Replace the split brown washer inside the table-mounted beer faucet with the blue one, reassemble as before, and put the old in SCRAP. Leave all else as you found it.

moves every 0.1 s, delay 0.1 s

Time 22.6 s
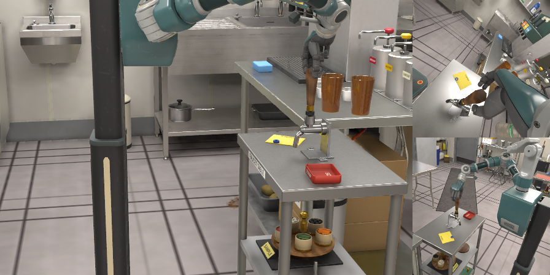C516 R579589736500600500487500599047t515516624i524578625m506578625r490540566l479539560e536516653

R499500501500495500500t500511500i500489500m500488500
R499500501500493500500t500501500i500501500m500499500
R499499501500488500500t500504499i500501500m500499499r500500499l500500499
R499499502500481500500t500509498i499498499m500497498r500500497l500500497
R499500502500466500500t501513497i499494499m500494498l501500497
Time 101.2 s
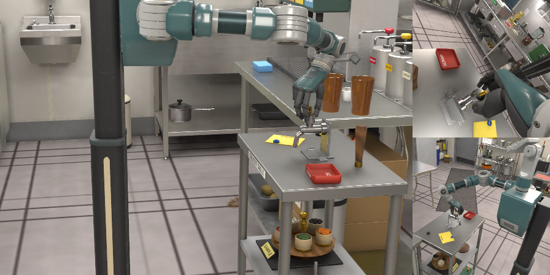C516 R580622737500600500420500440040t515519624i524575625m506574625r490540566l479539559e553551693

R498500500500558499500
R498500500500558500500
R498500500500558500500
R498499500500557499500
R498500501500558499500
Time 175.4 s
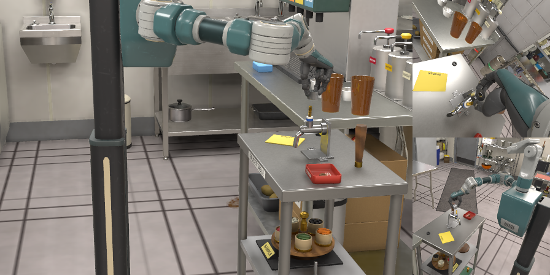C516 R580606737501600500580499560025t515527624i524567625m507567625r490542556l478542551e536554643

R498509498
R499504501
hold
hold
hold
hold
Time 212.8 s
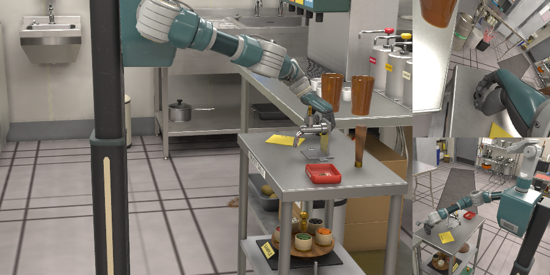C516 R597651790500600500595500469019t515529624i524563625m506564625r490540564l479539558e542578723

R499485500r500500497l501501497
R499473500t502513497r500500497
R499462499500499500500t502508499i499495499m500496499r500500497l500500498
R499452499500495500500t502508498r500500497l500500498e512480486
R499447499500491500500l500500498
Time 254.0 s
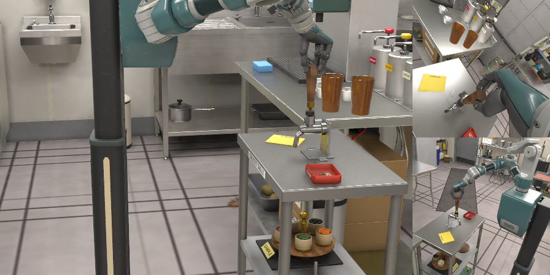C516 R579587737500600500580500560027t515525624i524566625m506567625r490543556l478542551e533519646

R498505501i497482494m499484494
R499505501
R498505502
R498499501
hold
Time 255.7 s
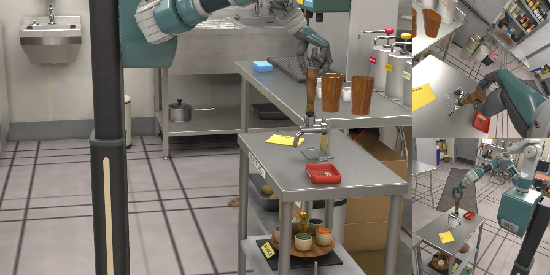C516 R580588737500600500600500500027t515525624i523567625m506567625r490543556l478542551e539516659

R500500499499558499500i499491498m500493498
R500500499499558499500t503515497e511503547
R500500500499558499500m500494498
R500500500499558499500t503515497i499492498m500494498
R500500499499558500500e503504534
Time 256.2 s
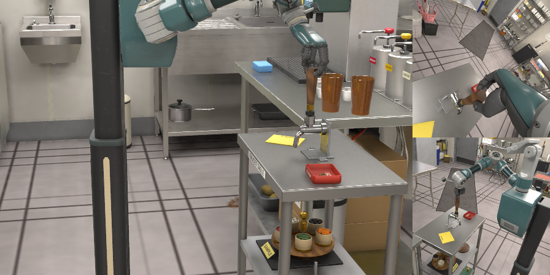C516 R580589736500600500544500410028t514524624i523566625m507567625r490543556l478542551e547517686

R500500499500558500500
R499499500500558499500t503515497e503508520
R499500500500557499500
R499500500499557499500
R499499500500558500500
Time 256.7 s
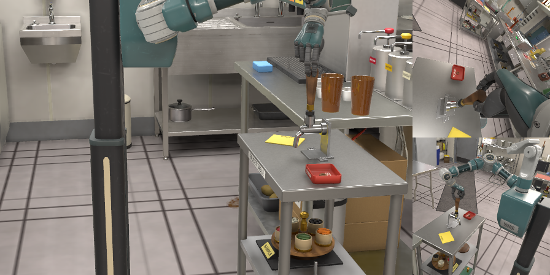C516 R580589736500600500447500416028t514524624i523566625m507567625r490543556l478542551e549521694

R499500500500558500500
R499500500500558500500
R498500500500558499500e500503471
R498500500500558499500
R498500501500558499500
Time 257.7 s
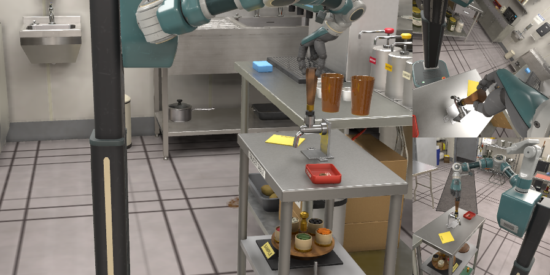C516 R579589736500600499449501586028t514524624i523567626m507567625r490543556l478542551e540518659

R499500500501535499500
R499500500501515500500
Rt505513497m499492497
hold
Rt503510498i500493498m500494498
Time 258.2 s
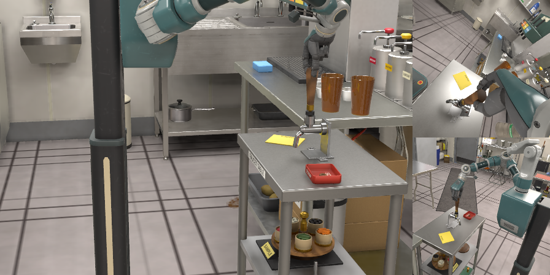C516 R579589736500600500488500599028t515525624i523567626m506567625r490543556l478542551e535514654

R498501500500499499500t500504500i500498500m500498500
R498501500499497499500t499500500i500501500m501501500
R498500500499496500500t499499500m500502500
R500500500500496500500t499498500i499502500m500502500
R500500501500495500500t500497500i500502500m500502500
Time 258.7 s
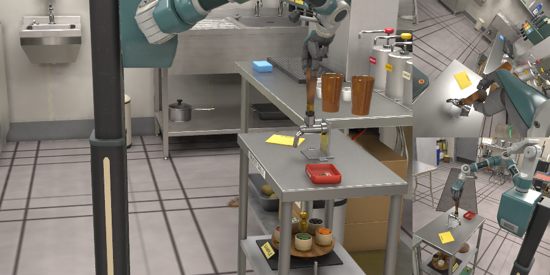C516 R579589736500600500484500599031t515524624i523569626m507569626r490543556l478542551e536514655

R499500501500493500500t500494500i500506500m500506500r500499501l500499501
R499499501500490500500t500493500i500510499m500508500r500499502l501497503
R499499501500484500500i500507500r500498506l501497505
R500499501500468500500t501497500r500499504l501498506
R500500501500452500500i501500500
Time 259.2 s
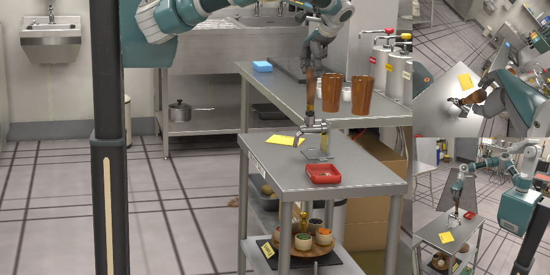C516 R579589736500600500468500595046t514517624i523578625m507577626r490541558l478540553e538518656

R500500501500443500500r501498503l501500503
R500499501500441500500r500498503
R499499501500441501500r500499503l500500502e514509551
R498499501499442501500r500500502
R499499501499442500500l500500501
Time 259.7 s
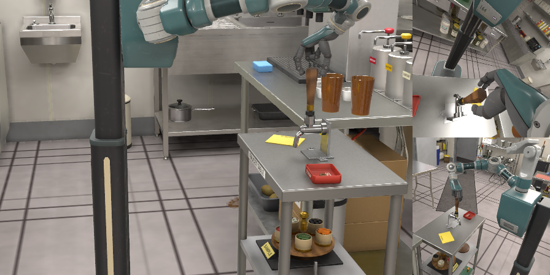C516 R580589736500600501402500519048t515516624i524578625m507578626r490539564l479539559e550526681

R499500501500441500500r500501501
R499500501500441500500r500501501e499494529
R499499501499442500500r500501501
R499499501499442499500e494481515
R499499501499441500500e491475508
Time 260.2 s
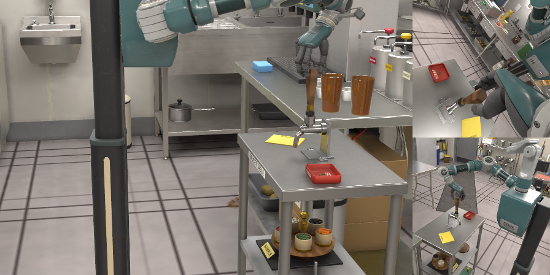C516 R580589736500600500434500425048t515516624i524578625m507578626r490540566l479539559e549522693

R499499501500441500500
R498500501500442500500
R499500500500442500500e493484480
R499500500500442501500
R498499501500442501500
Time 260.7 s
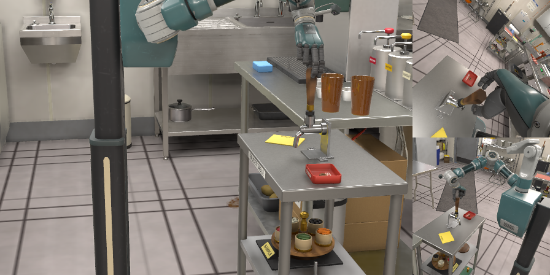C516 R580589736500600500533500406048t515516624i524578625m507578626r490540566l479539559e545512686

R498500501500442500500
R498500501500442500500
R498500501500442500500
R498500501501442501500
R498500501501443501500
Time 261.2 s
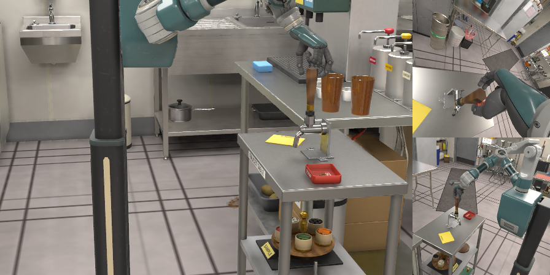C516 R579589736500600499598500482048t515516624i524578625m507578626r490540566l479539559e538512662

R499500501501448500500
R499500501501454500500
R500499501500463500500e490509477
R501499501500480500500
R500500501501494500500
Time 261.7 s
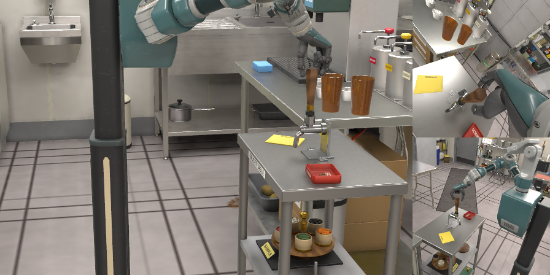C516 R579589736501600499581500559048t515516624i524578625m507578626r490540566l479539559e532518647

hold
hold
hold
R499499501500501500500t500502500i500498500m500497500
R499499502499503500500t500507500i500492500m500492500
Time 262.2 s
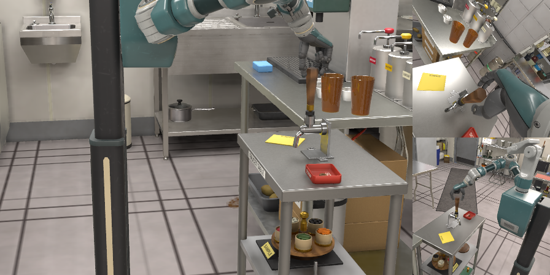C516 R579589736500600500580499560047t515516624i524578625m507578626r490540566l479539559e532518646

R499499502499505500500t500512500i500488500m500487500
R499500501500507500500t500508500i500492500m500495500
R499500501500512500500t500505499i499498499m500497498
R499500500500519500500t501507498i499498499m499496498r500500497l500501498
R499500501499535500500t501512497i499495498m499492497l501500497
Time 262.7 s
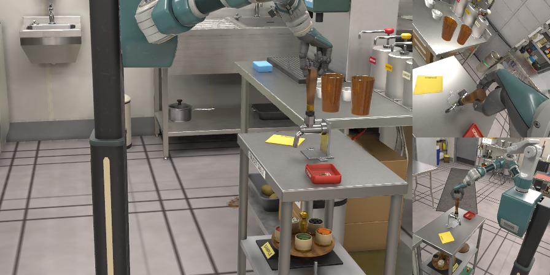C516 R579589736500600500588500548030t515525624i524569625m507570625r490540566l479539559e533517648

R498499502499549500500t501509498i500496499m500494498r500500497l501501497
R499499503499557499500t501509498i499495499m500497499r500500497l501501498
R500498502499559498500t502510498i499494499r500500497l501500498
R500498502499559498500t503512497i499493499m500495499l500500498
R500498502499559499500t504513497r500500497l500500498
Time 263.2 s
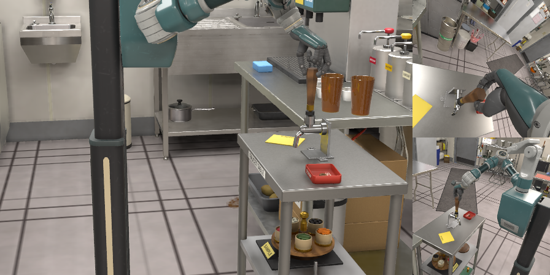C516 R579589736500600500592500461027t513526624i523568625m506566624r490540561l479540555e541513666

R501499502499559499500m500496499l500500498
R501498501499559499500r500501497l500501498
R501498501500559499500l500501498
R501498501500559500500
R501498501500559500500t506514497r499501499l500501499
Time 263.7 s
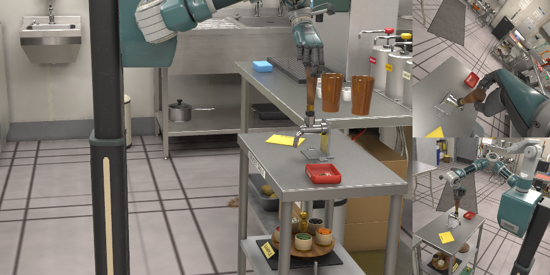C516 R579589736501600500512500401026t513526624i523567625m506566625r491541557l479541552e548517688

R502498501500559500500
R501498500500559499500
R501498499500559499500i499493498r500501499l500500499
R501498499500559500500
R501499498500559500500
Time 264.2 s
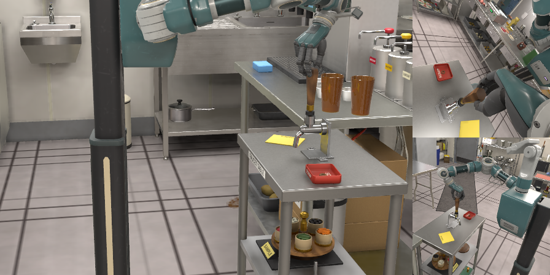C516 R579589737500600500420500439026t513527624i524568625m506567625r490542556l478542551e551526692

R500499498500559499500
R500498498500559499500e497500463
R499499498501559499500
R499499498501559499500
R498499498501560500500
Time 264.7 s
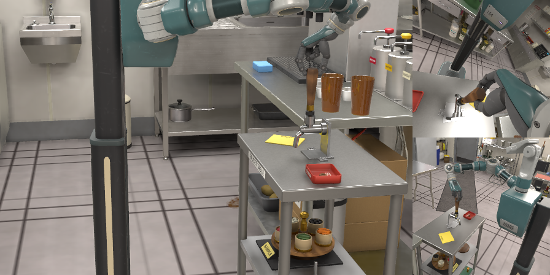C516 R580589737501600499408501538026t514527624i524568625m506567625r490542556l478542551e549528677

R498499498501560500500e480486450
R497499499500559499500
R496499499500555499500
R496499500501536500500
hold
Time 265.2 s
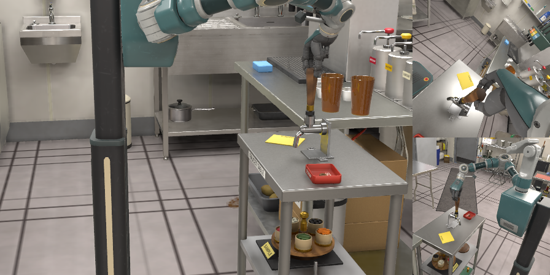C516 R580589736500600499485501599026t513527624i523569625m506567625r490542556l478542551e537518653

R497499501501503500500t507512497i499492498m500495499r500501500
hold
hold
R498499501
hold
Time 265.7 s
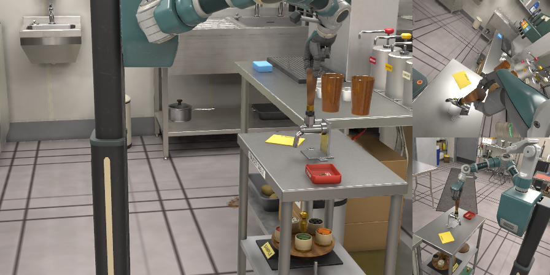C516 R580589736500600500488500599026t515527624i523569625m506567625r490543556l478542551e536518652

hold
hold
R496499501500498500500t503511497i499493498m500497499
R496499501500497500500t501505499i500497499m500499499
R496499501500496500500t500499500i500501500m500501500
R496499501500495500500t500499500i500501500
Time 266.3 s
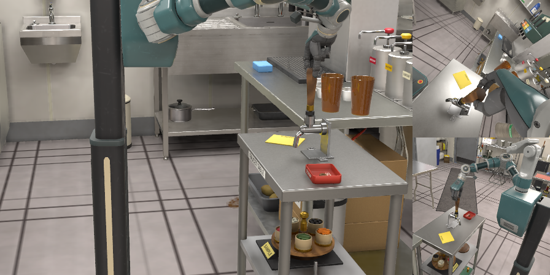C516 R580589736500600500486500599027t515526624i523569625m505567625r490543556l478542551e537519652

R497499501500494500500t501498500i500502500m500502500
R498500501500493500500t501498500i500503500m500501500
R498500501500490500500t501496500i500505500m500504500
R499500501500484500500t500491500i500507500m501509500r500499502l500499501
R500499501500468500500t500493500i500505500m501509499r500498506l501498505
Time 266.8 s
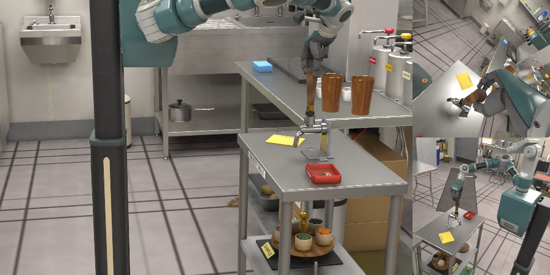C516 R579589736500600500472500596036t515522624i523574625m505572626r490543556l478542551e539521655

R500500501500452500500m501505499r500498504l500499504
R500500503500443500500m500501500r500497504l501499506
R500499503500441500500m500499500r500499505
R499498502500441501500l501499504
R498499501500441501500m500499500l500500502e509503550
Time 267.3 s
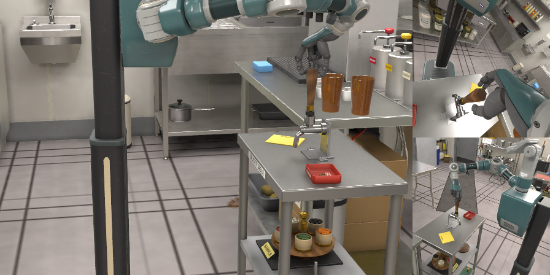C516 R580589736501600500408500539047t515516624i524577625m506579625r490540563l479539558e549529676

R498500500500441500500r500500502
R499499501500441500500r500500501
R499499501499441500500e498489532
R499499501499441500500e495481525
R499499501499442500500
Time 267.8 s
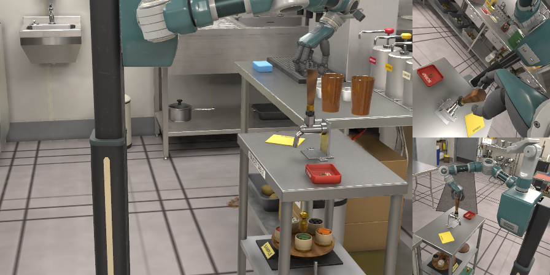C516 R580589736500600501414500448047t515516624i524577625m506578625r490540566l478539559e551527690

R498500501500442500500e491474508
R499500500500442500500
R498499500500442500500e491476490
R498500500500442501500
R499500500500442501500e495490470
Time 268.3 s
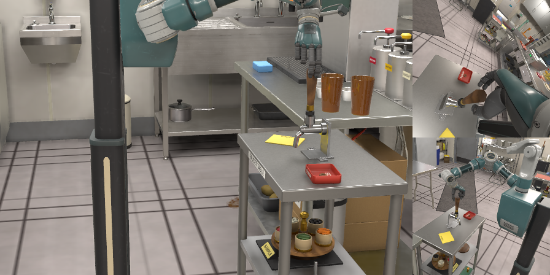C516 R579589737500600500502500400047t515516624i524577625m506578625r490540566l478539559e547515692

R499500500500442500500
R499499501500442500500
R498499501500442500500
R498500501500442501500
R498500501501442501500
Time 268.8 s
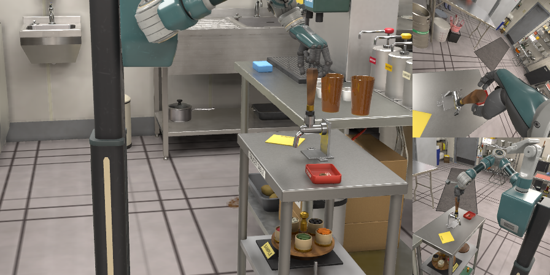C516 R580589736500600500588500452047t515516624i524577625m506578625r490540566l478539559e542511673

R499500501501443501500e483512447
R499500501501448500500
R499499501501453500500
R499500501501463501500
R501500501501480500500
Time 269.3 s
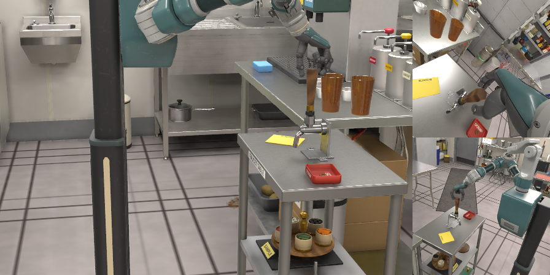C516 R579589736500600499589500545047t515516624i524577625m506578625r490540566l478539559e534516650

hold
hold
hold
R498499500500501501500t500504500i500496500m500496500
R499499500500503501500t500510500i500491500m500490500
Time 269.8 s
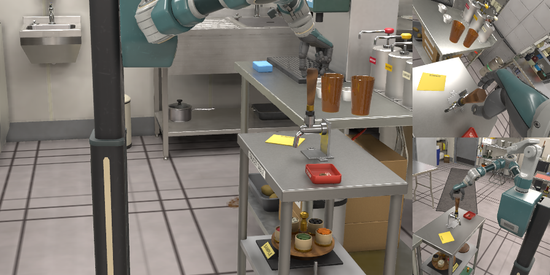C516 R579589736501600500580500560047t515516624i523577625m506578625r490540566l478539559e532518647

R499499501500505500500t500512500i500489500m500488500
R499500502500508499500t500501500i500499500m501500500
R499500502500512499500t500505499i500498500m500499499r500500499l500500499e502494507
R499500501500519500500t501511497i499497499m500497498r500500497l501500497
R499500501499534500500t502514497i499494499m500494498e512502519
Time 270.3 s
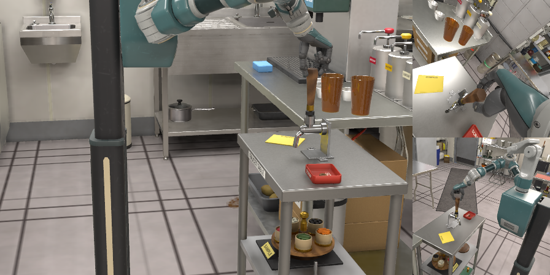C516 R580589736500600500588500548032t514523624i524570625m506570625r490540565l478539559e533516649

R499499502499549500500r500500497
R500499502499557499500t502512497i499492498m500495499r500500497l501500498
R500499502499559499500l500500498
R500499502499559499500t502513497r500500497l500500498e514491555
R500499501499559499500i500494499r500500497l500500498
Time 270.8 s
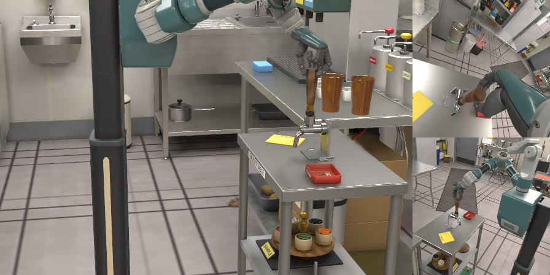C516 R579589736500600500596501471028t514525624i523568625m506567624r490540561l479539555e542515666

R501498501499559499500e509500549
R501498501499560499500m500497499r500501498l500501498
R501498501499560500500
R501498501499559500500
R501498500499559500500t505514497i499495499r499501499l500501499
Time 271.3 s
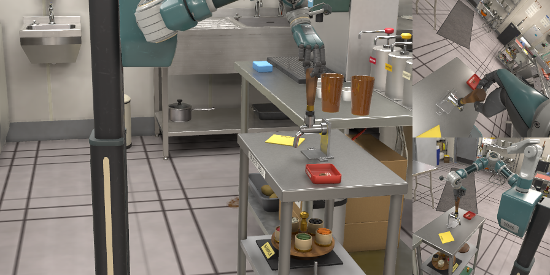C516 R579589737500600500523500403028t512525624i524567625m506567624r491540558l479540552e547517688

R500499500499559499500
R500499500500559499500
R500498499500559499500t506513497m500495498r500501499l500501499
R500498499500559500500
R500499499500559500500
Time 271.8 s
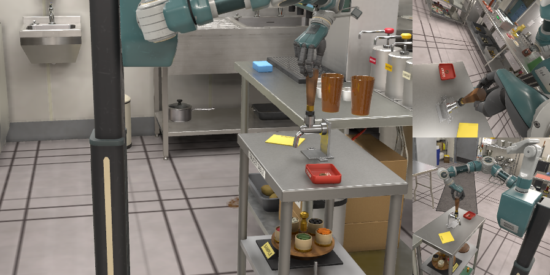C516 R579590737500600499420500439028t514526624i524569625m506568625r490542557l478542551e551527691

R500499498501559499500i499493498r500502499
R499499498501559499500
R499499498501559500500
R498499499500559500500
R498499499500560500500e485491450
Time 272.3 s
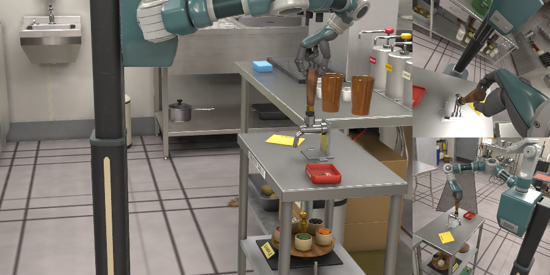C516 R580590737500600499407500538027t515526624i524569625m506567624r490543556l478542551e548528672

R497499499501560500500
R497499499501559499500
R497499500500555499500e476476465
R497499500501536500500
R497499501501515500500
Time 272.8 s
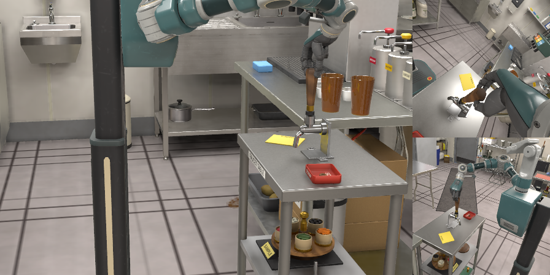C516 R580589736500600499482501598027t515526624i524569625m506568624r490543556l478542551e537518653

hold
R497499501
R498499501
hold
hold
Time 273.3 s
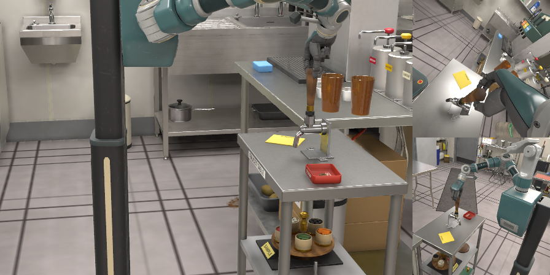C516 R580590736500600500488500599027t515526624i524569625m506567624r490543556l478542551e536518652

Rt502512497
Rt502510498i499494499m500496499
R497499501500499500500t501504499i499498499m500498499
R497499501500497500500t500499500i500501500m500501500
R497499501500496500500i500501500
R497499501500496500500t500498500i500502500m500502500
R498499501500495500500t501498500i500502500m500502500
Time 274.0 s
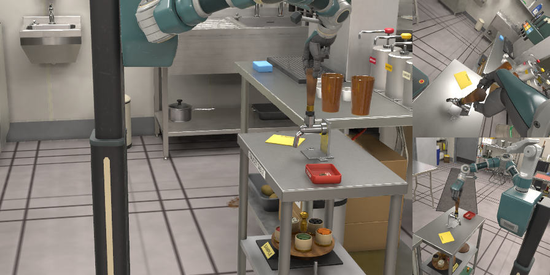C516 R580589736500600500484500599031t514524624i524570625m506570624r490543556l478542551e537519653

R499499501500493500500t501495500i500505500m500504500
R499500501500490500500t501493500i500506500m500508500r500499502l500499501
R499500501500486500500m501509500r500498506l501498505
R499500501500472500500i500503500m500504500r500498504l500498504
R500499501500455500500r500498506l501498506
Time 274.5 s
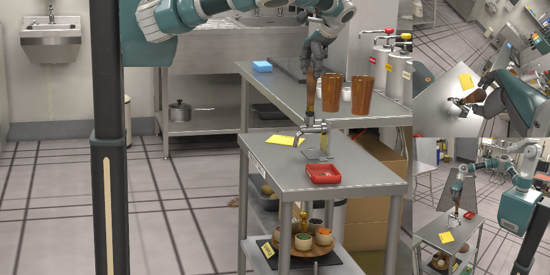C516 R579589736500600500459500591047t515516624i524577625m506579625r490541560l478540554e540523657

R500500502500444500500r500499505
R500500503500442500500r500499505l501499504
R499499502500441501500r500500502
R498498501500441501500r500500501e510504551
R498499501500441500500r500500501
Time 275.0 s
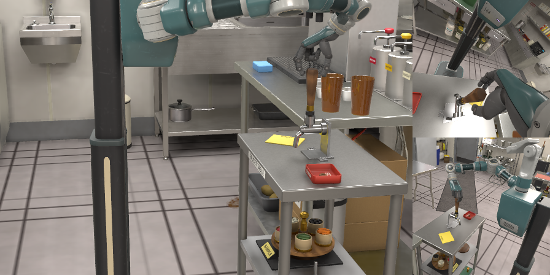C516 R580589736500600501401500512047t515516624i524577625m506578625r490540565l479539559e550529680

R499499501499442500500
R499500501499442500500e498491532
R499499500499442500500m500500501e495481525
R498499500500441500500
R498499501500441500500e494482505
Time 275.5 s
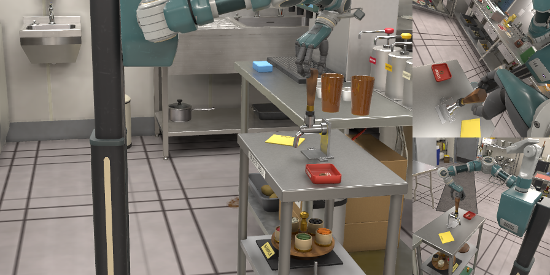C516 R580589736500600500431500427047t515516624i524577625m506578625r490540566l479539559e550525692

R499500501500442500500
R499500500500442500500
R499500500500442500500
R498499500500442500500
R498499501500442500500e492486468
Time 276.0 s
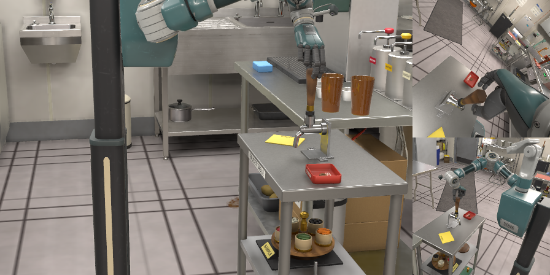C516 R580589736500600500539500408047t515516624i524577625m506578626r490540566l479539559e547515686

R498500501500442501500
R498500501500442501500e492502452
R499500501500442501500
R499500501501442500500
R499500501501442500500
